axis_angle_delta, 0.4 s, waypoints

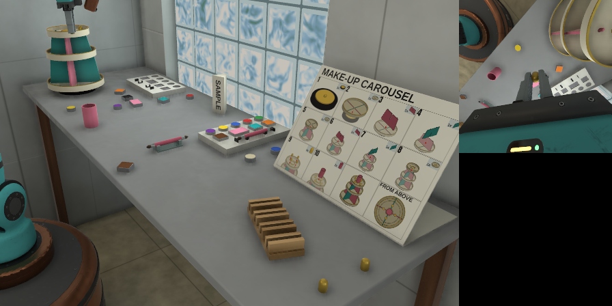R 541 167 266, 0 -1 -100, 76 65 -1, 14. Base. Camera -443 -1094 516, 76 48 -43, 54 -84 0

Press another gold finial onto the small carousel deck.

position: 5.6 13.4 1.4; rotation: 1.00 -0.02 -0.01 0.6; gripper: 0.0
base: 0.0 0.0 0.0
